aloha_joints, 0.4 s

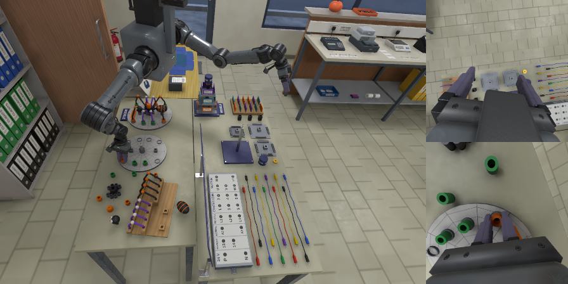R joints 0 87 -115 127 36 -47 -21, -56 -430 33, 0 -21 -98, -100 0 0, 23. L joints 68 -8 -16 52 -3 -92 21, 775 92 430, 50 6 -87, 4 -100 -5, 94. Torso joints 517. Base. Camera 581 -1140 1133, -11 68 -73, 97 24 8
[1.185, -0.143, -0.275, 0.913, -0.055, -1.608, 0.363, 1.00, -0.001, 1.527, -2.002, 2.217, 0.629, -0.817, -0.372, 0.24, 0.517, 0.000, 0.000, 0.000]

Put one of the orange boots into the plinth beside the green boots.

[1.185, -0.143, -0.275, 0.913, -0.055, -1.608, 0.363, 1.00, -0.001, 1.527, -2.002, 2.218, 0.629, -0.816, -0.372, 0.41, 0.517, 0.000, 0.000, 0.000]
